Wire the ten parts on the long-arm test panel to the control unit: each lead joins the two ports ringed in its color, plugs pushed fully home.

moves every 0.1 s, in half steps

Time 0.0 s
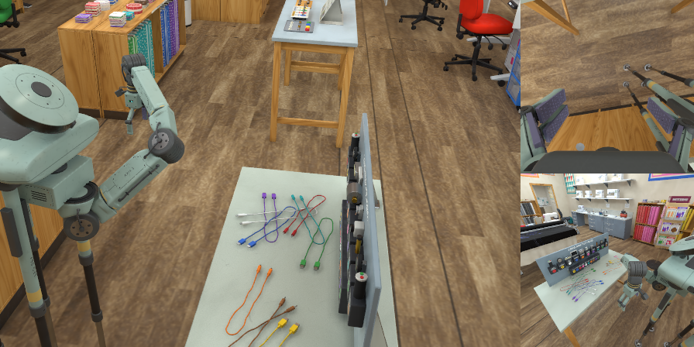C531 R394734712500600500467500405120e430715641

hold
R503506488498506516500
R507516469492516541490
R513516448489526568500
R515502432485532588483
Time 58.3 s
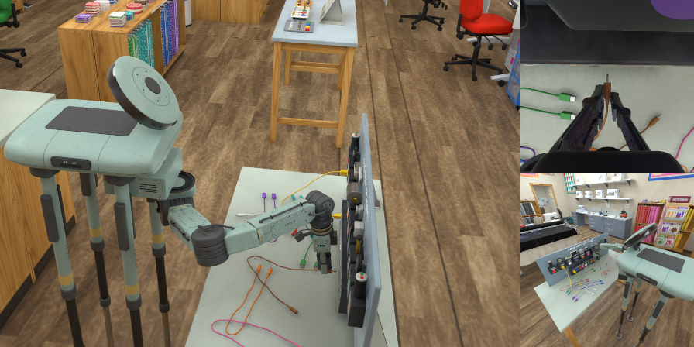C531 R561797592515599498487500401011e472743550

R510508497
hold
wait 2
R500500500
R502500500
R506502499500500502500
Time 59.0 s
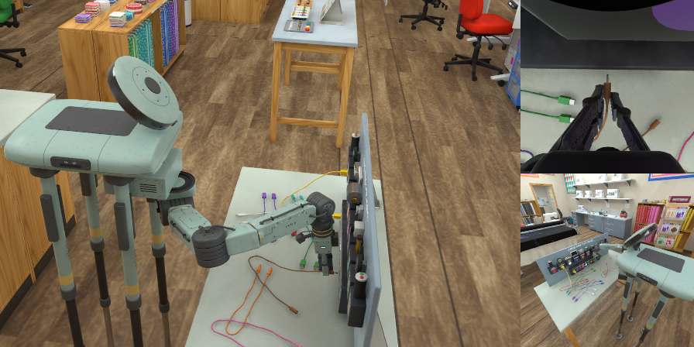C531 R562797591516599498488500401011e472744550

R510502499
R510500499
R510500499
R512500498
R512500498
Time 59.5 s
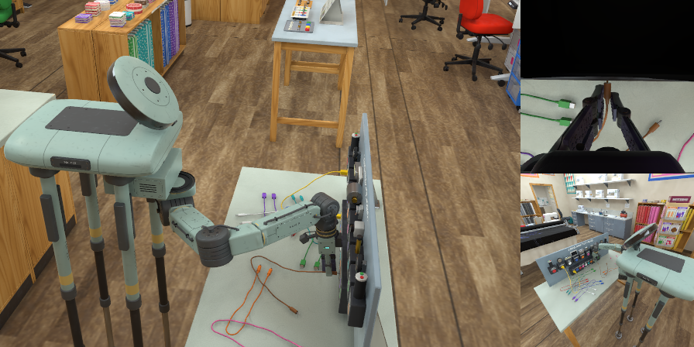C531 R564797591515599498488500401011e475744551

R514500498
R516500498
R516500498
R518500498
R520502497
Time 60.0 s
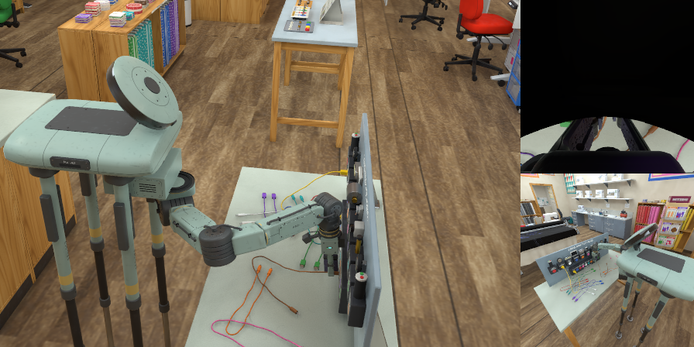C531 R566797591513599498488500401011e477745552

R523502495
R525500494
R528500496
R530500496
R502502500500500500500
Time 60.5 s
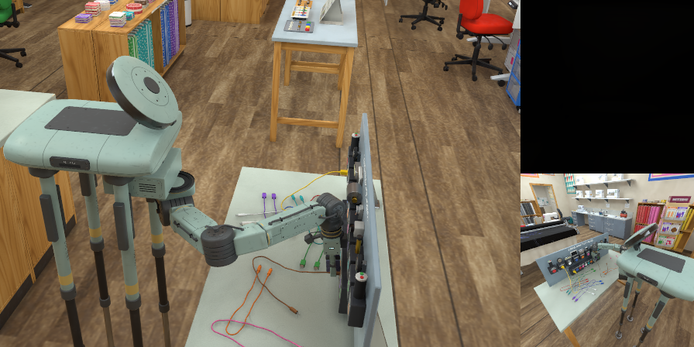C531 R568797590513599498488500401011e478745553

hold
R502502500500500502500
hold
hold
hold
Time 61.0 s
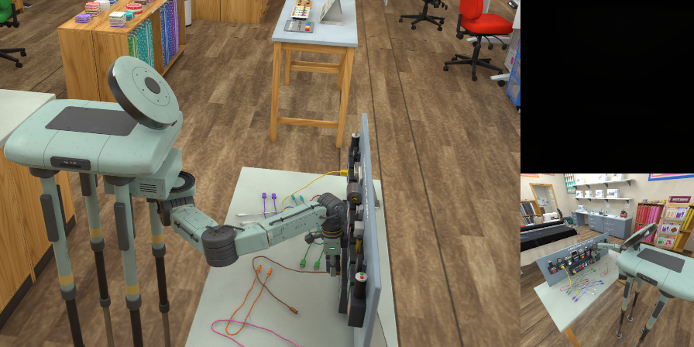C531 R568797591513599498487500401011e479745553

R500502500
R498502500
hold
hold
R500500500500500500500
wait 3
R500500500500500500513
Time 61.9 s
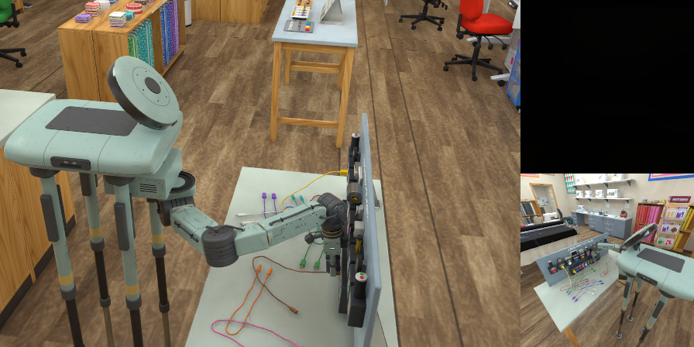C531 R568797590513599498488500401011e479745553

hold
hold
hold
hold
hold
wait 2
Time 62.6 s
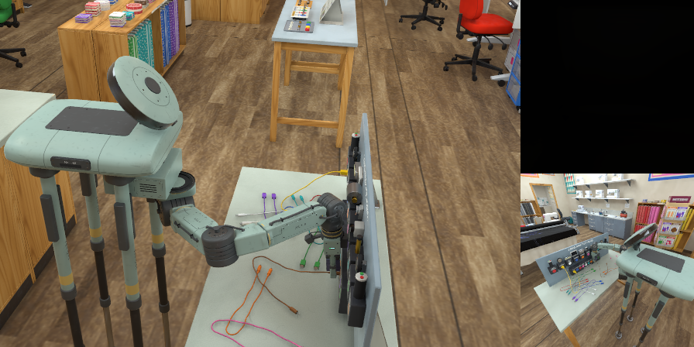C531 R568797590513599498488500401024e479745553

R472484502500504502500
R441466498500512502500
R416460477500528500500e424468476
R400468451500544500500e399468472
R399486427500554500500e389482471
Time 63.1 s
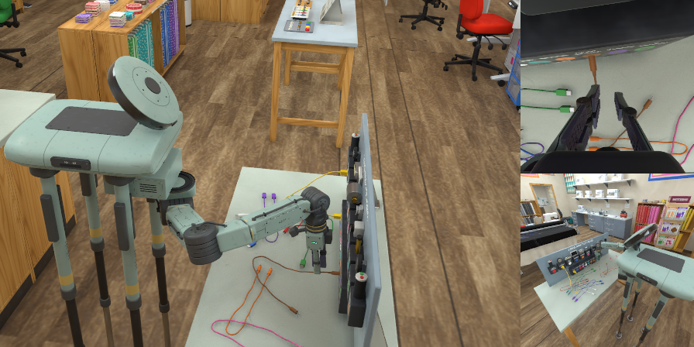C531 R552790586512599496469500405024e464740548

R407504412500556500500e389494475
R421530412500552500500e402504481
R435550424500548500500
R457560451500536502500
R481556480500520502500
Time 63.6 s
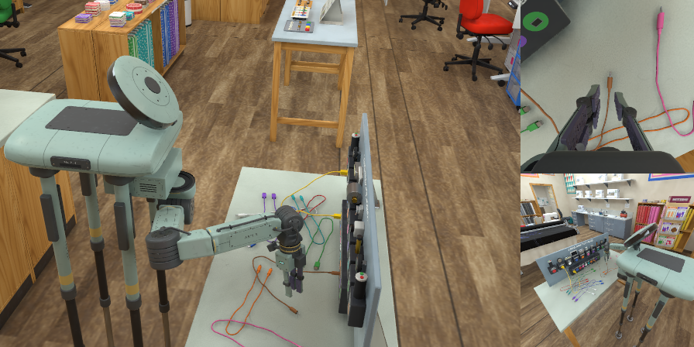C531 R533798566510599491432500427024e441742543

R497534496498508500500
R500512500
hold
hold
hold
hold
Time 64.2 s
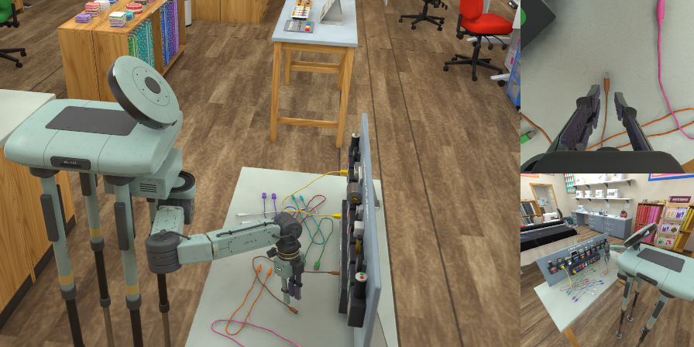C531 R532803566510599490429500429024e441744543

R502522500502502500500
R502542500e504514497
R502548500500502500500
R500534500
R500522500
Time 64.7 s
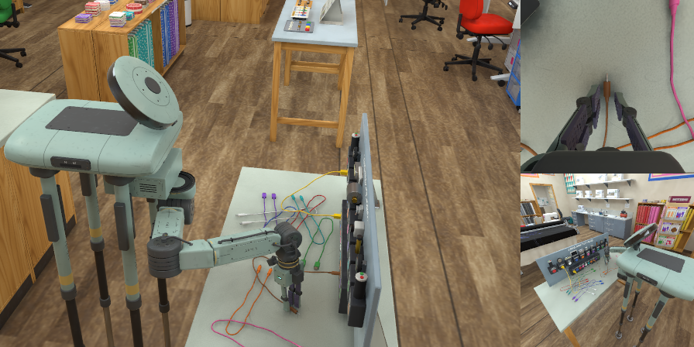C531 R532812566509599490428500430024e442747542

R500514500
R500506500
R500504500500500500476
hold
hold
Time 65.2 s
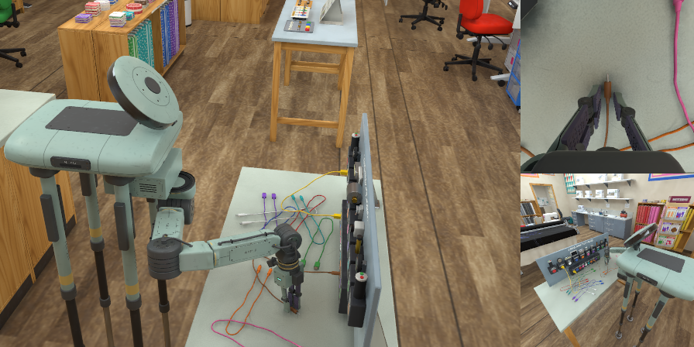C531 R533813566510599491428501430018e441748542

hold
hold
hold
hold
hold
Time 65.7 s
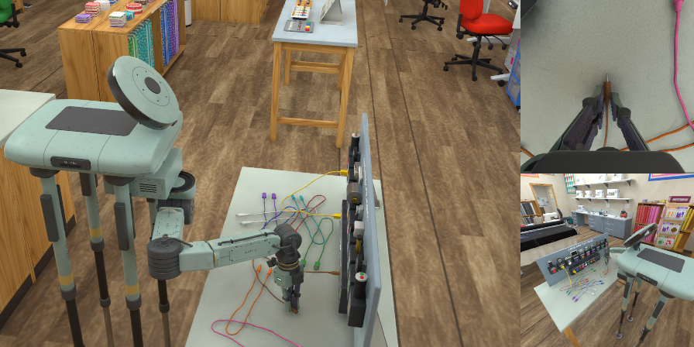C531 R533813566510599490428500430011e441748542

hold
hold
R500474498500498502500
R499442496500494502500
R499404496500484500500e493458511
R499382492500476498500e488452514
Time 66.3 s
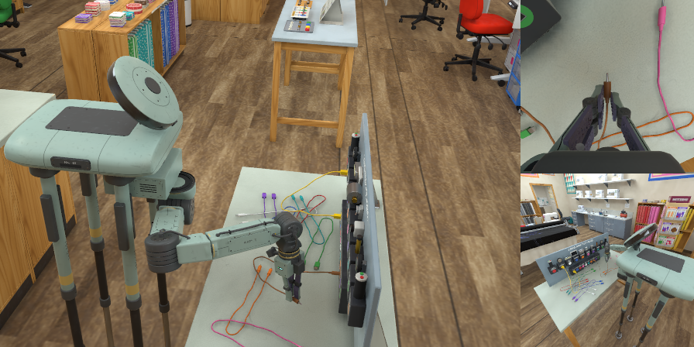C531 R533798566510599491434500425011e441744543

R501374478500472500500e488458512
R500378460500470500500e493466511
R501392437500470500500e495474509
R500406415498470500500e497484506
R499428395498470500500e502494502
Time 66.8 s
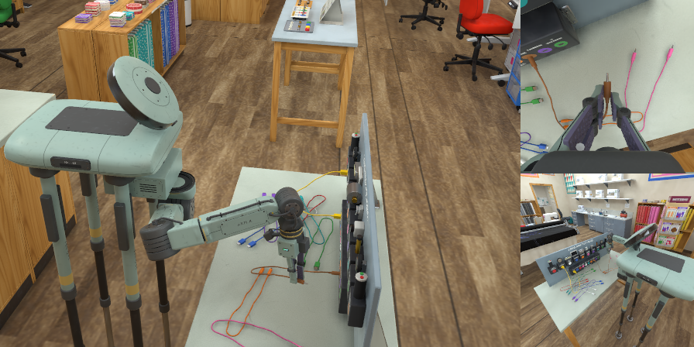C531 R533769550513599494457500410011e439736545

R506448382498470498500e512500500
R522466380498470498500e534504499
R540478381498470500500e561504504
R568496406498474500500e588504510
R584510436498478498500e599508516
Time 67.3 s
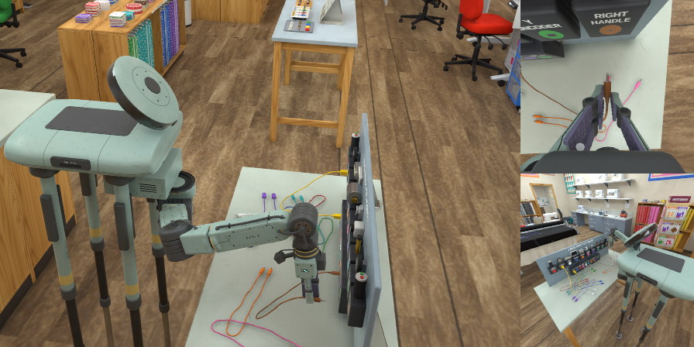C531 R541762524514599499480502402011e451736546

R580516465496484499500e587508518
R558516484e560508514
R531510494e529502508
hold
hold
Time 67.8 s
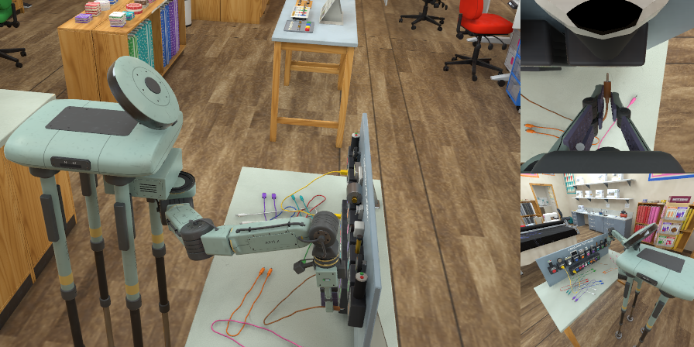C531 R553765519515599498487500401011e465737550

hold
R502500500
R506498501
R510496501500498498500
R512498500
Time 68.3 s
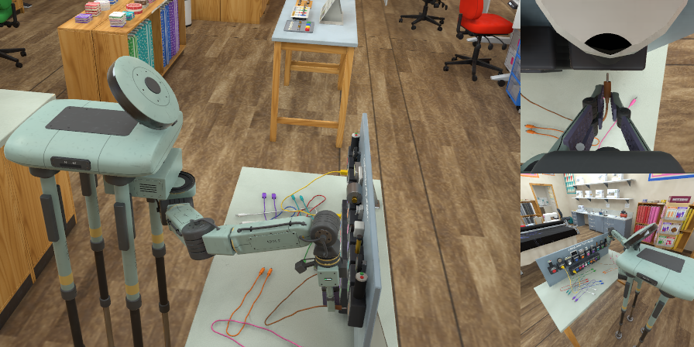C531 R554764519516599498487500401011e466737550

R510500499
R510500499
R512500498
R512500498
R512500498500500500500
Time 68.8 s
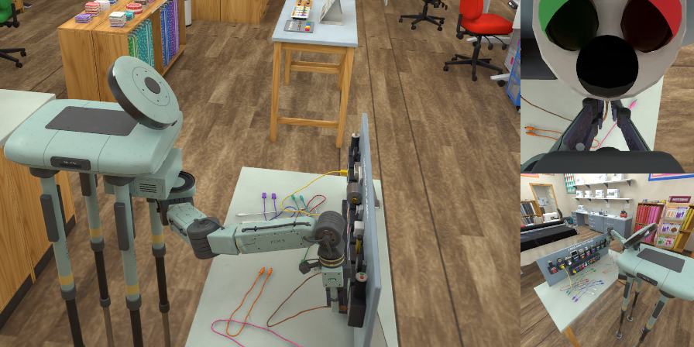C531 R557764519516599498487500401011e470737551

R514500498
R516500498
R518500498
R518502498
R518502498
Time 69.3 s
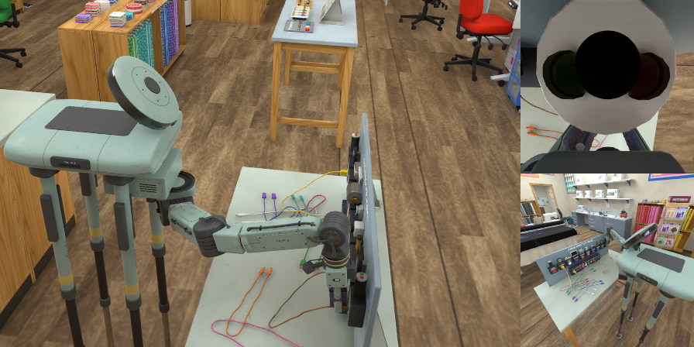C531 R559764518514599499487501401011e474737553

R522502497
R526502496
R528502496
R528502496
hold
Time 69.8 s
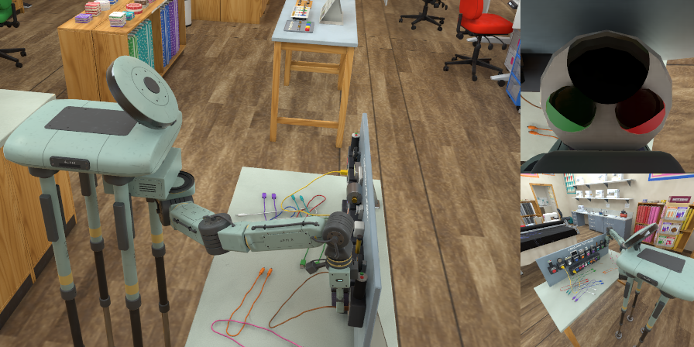C531 R560764518512599500488501401011e478737555

R502504500500500500500
hold
hold
R504504499
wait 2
R500502500
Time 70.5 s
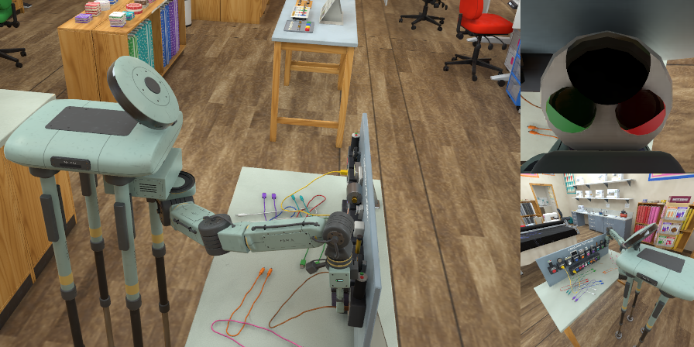C531 R560764518512599500488501401011e477737555

hold
hold
hold
R500500500
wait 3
R500500500500500500513
hold
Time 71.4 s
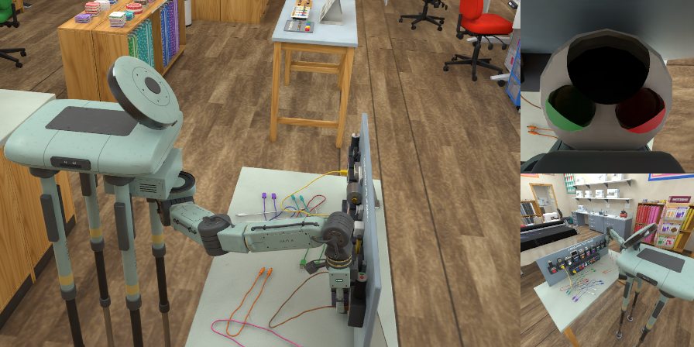C531 R560764518513599499488501401013e477737555

hold
hold
hold
hold
R471488512500506500505
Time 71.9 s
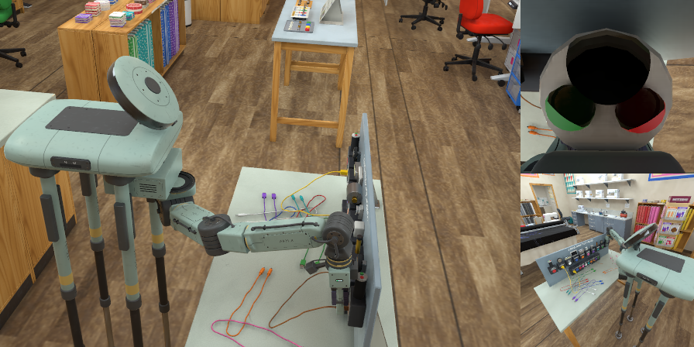C531 R560764519513599499488501401024e477737555

R446476530500514500500
R437474567500532500500
R448484608500546500500e416480479
R464496632500554500500e434480489
R475502637502556500500e462478499
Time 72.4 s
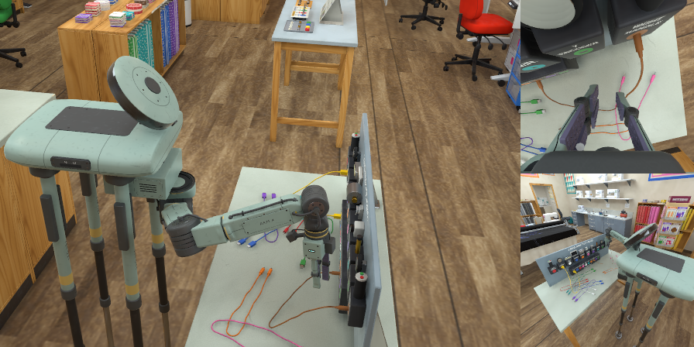C531 R548760539513599494459500409029e457734548

R483506642502558502500e485474508
R487508641502556502500e502468516
R489510641502556500500e513464520
R490512643502556500500e529476520
R491516641502556502500e547488520
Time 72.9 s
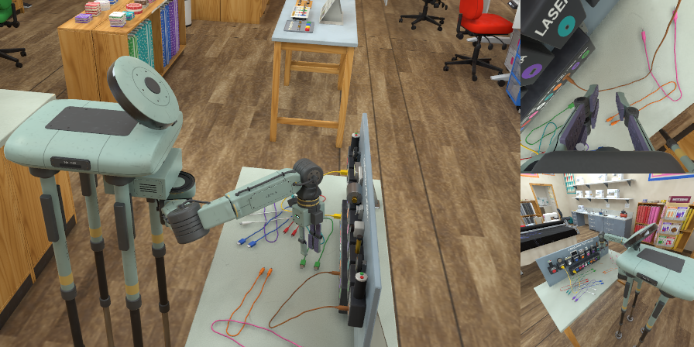C531 R544763579508599488416500445029e457726552

R493526640502556502500e563500519
R496544632502556500500e570506521
R501564625502558500500e572508526
R509584606502556500500e580530523
R513600593502556500500e580538523
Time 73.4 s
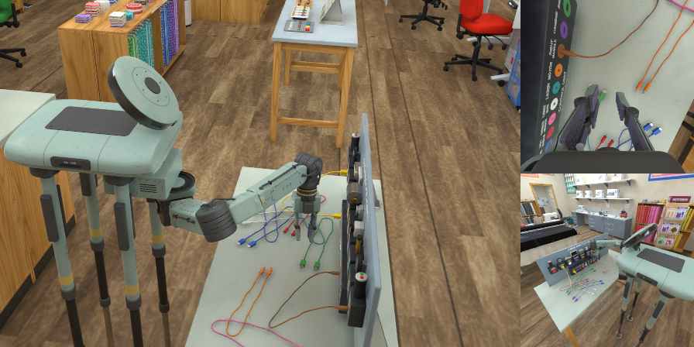C531 R544776609502599486401500489029e476728558

R516610574502554500500e568532525
R516608556500550500500
R516592540500536500500
R512568527502522500500
R506538513
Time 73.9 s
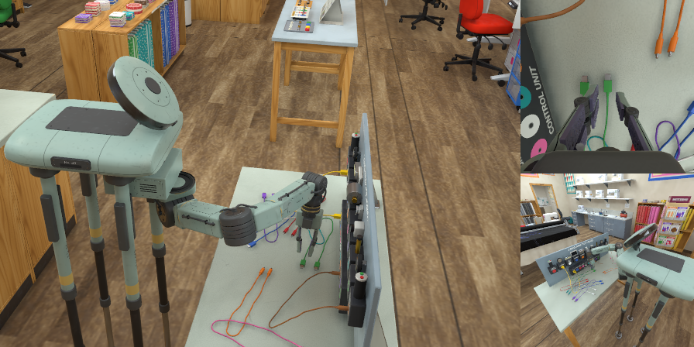C531 R548801623495599486404499527029e490736564

R503512504
hold
hold
hold
R498520500500500498500
R496540501
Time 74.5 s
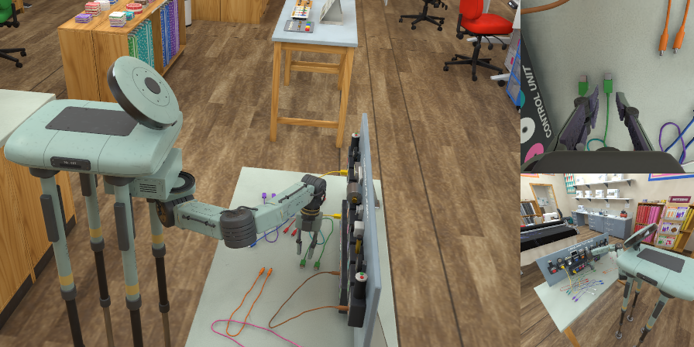C531 R548806623496599487404500528029e491738564

R498546500e503514495
R500536500
R500524500
R500514500
hold
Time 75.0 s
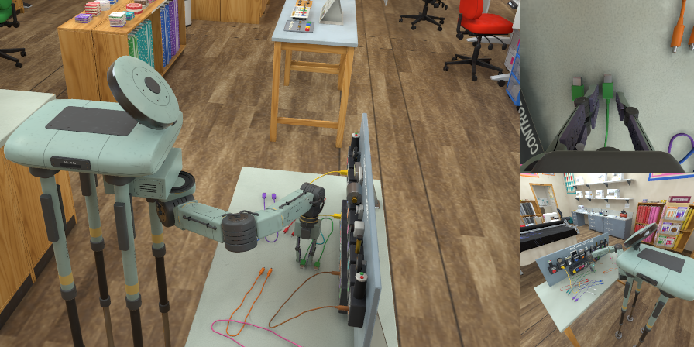C531 R548812623497599487404501527029e492741563

hold
hold
R500504500500500500471
hold
hold
hold
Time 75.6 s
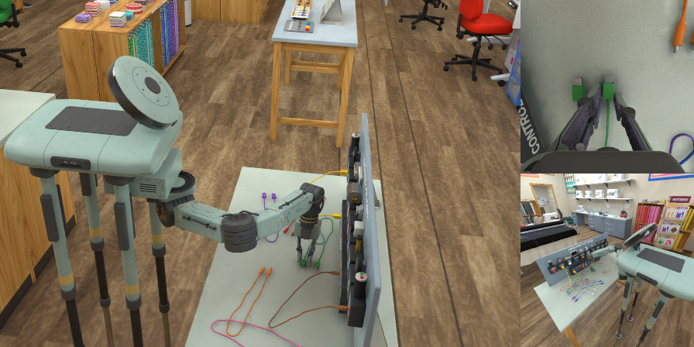C531 R548813623498599487404501528018e492741563

hold
hold
hold
hold
hold
hold
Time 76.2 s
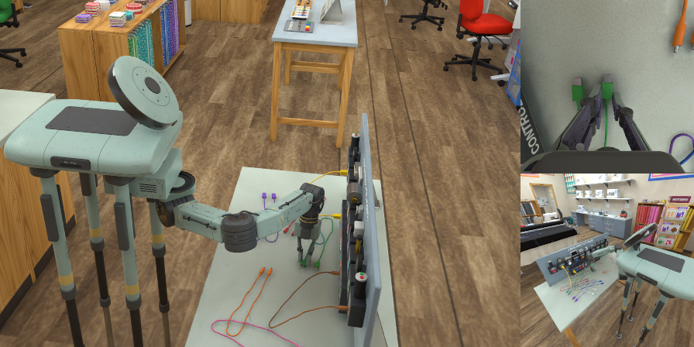C531 R548813623497599487404501528016e492741563

R490470501500498502500
R482434502500496502500
R478396505500492500500e477450505
R477376509500488500500e473440510
R478364515500484502500e478440517
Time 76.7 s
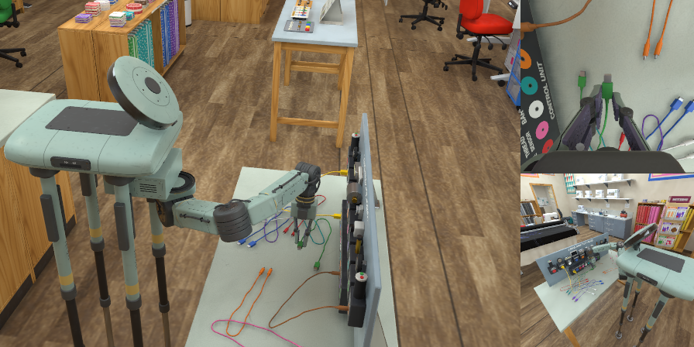C531 R544793625498599487402501522016e487732563

R482364519500480502500e485446520
R487366522502480498500e489452522
R489362526507480495500e487456520
R492364529516480488500
R496366531526478480500
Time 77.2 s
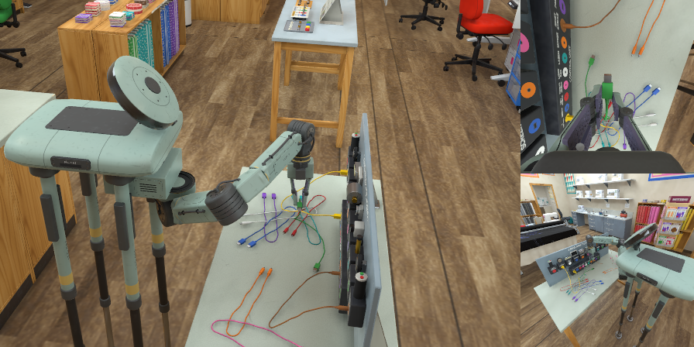C531 R540753632507600495400507502016e482720567

R496364531530478472500
R498366531536480467500e476498485
R498362533537482464500e478500487
R498364531537482464500e488504489
R498360533537482461500e493506491
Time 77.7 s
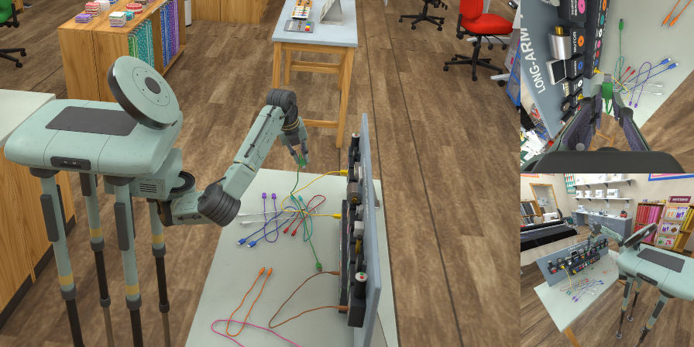C531 R539717640534589529408538492016e477719565

R498362531537484459500e497504494
R498360531536484457500e502504500
R498362531534486457500e525514507
R498358531534488455500e534512513
R498358531534488455500e524502513
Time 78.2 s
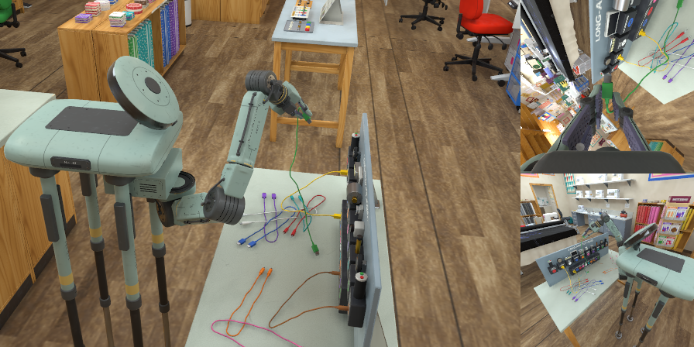C531 R538684647556561556428569497016e480720566

R496358531534490453500e512494512
R496360529532494453500e510490515
R496356527530494453500e509482521
R491364519524496458500e505478522
R472404490513498466500e494492503
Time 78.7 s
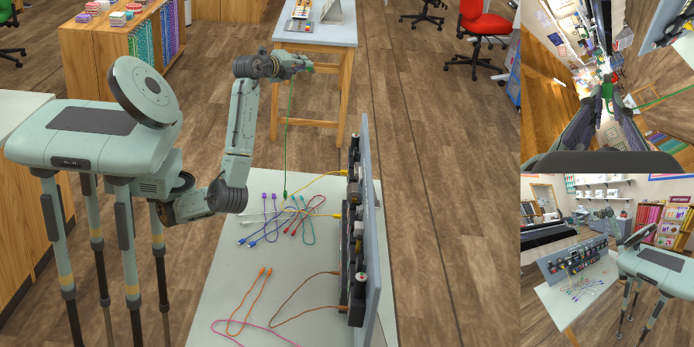C531 R536645654568517571462591514016e482716571

R455454456500498474500e485512480
R454516432488498484500e480536458
R464564430477498495500e481548452
R478578443474498502500e487542461
R485570454472496504500e488530473
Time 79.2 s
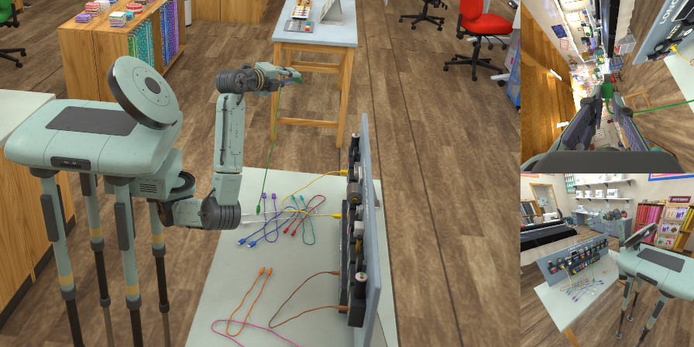C531 R526654639569521570471596499016e478724562

R492566457473496506500
R496570456473498508500
R501584449467496509500
R506604441459494510500e478528475
R513618434453492513500e476530473
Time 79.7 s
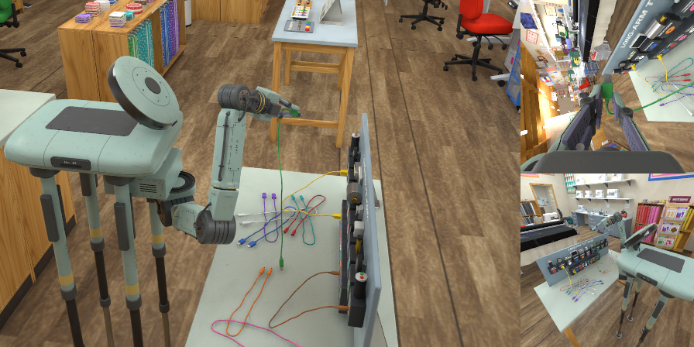C531 R526678625564546562466589469016e475732556

R519622433452490515500e479528477
R521620436452488515500e460518475
R521620436452488515500e438506472
R519622433454488517500e434500475
R519620435456486516500e441496482
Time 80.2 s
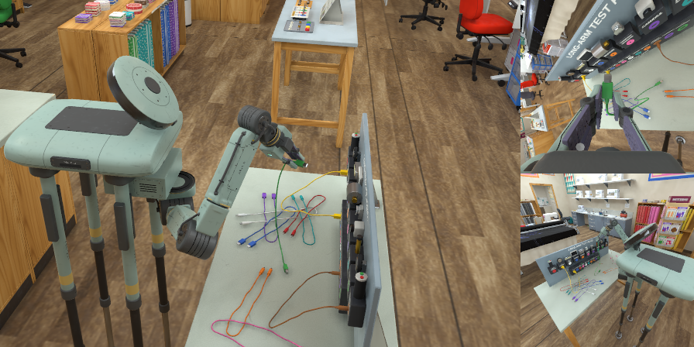C531 R531710607549577542461562432016e463737549

R521622432456484518500e446490489
R521620432456482518500e465492495
R521620432456482520500e473490498
R521620434456482520500e488498498
R519616435460482520500e496500499
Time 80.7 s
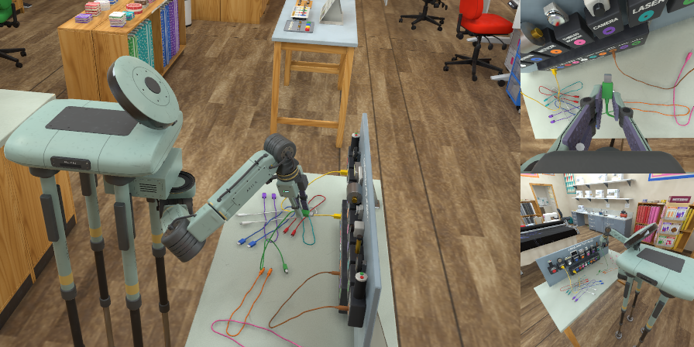C531 R537743590528595514467523408016e454736547

R521620432462480519500e494496501
R525618434470480516500e499510496
R530616439477480511500e509534491
R539618446487482506500e516550488
R548618453494486503500e520560487
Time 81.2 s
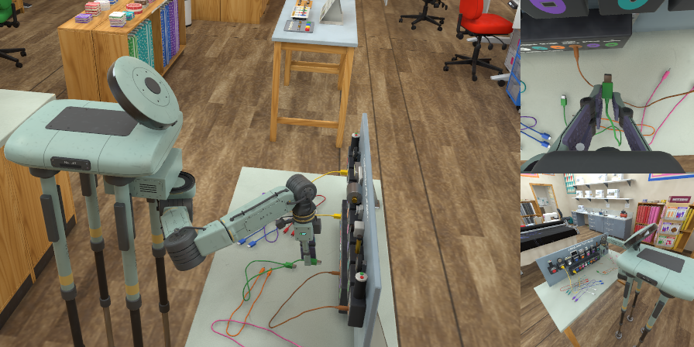C531 R545775573515599497483500401016e455742545

R558612466498492500500e531560492
R561606477500496498500e536556497
R553580489e533540502
R542556494
R522524499
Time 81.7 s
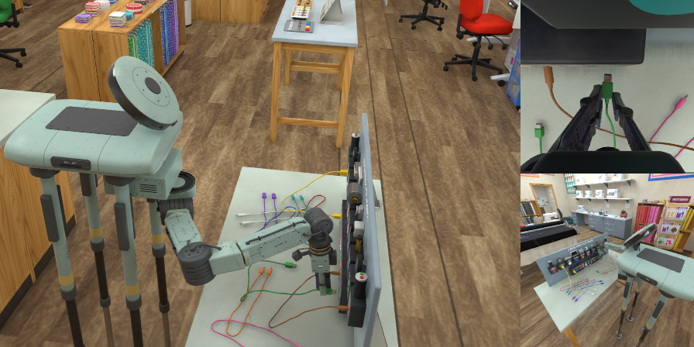C531 R558797568515599498486500401016e463755544

R508508501
hold
hold
hold
hold
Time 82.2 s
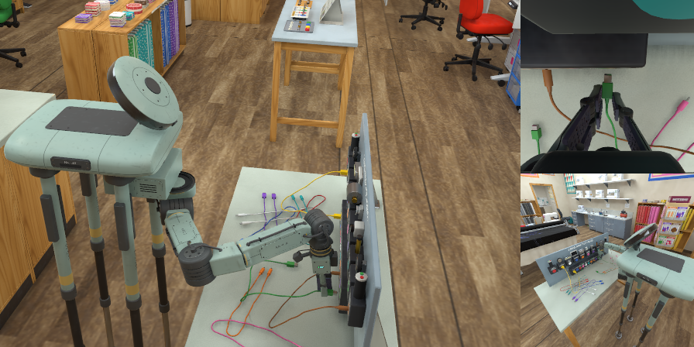C531 R558797568516599498486500401016e464756544

R502498502
hold
hold
hold
hold
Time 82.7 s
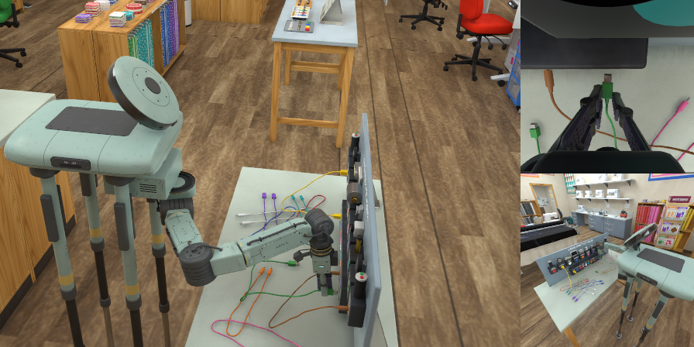C531 R558797568516599498486500401016e464755544

hold
hold
R502500500500498500500
R504500499500494500500
R506502499500492500500
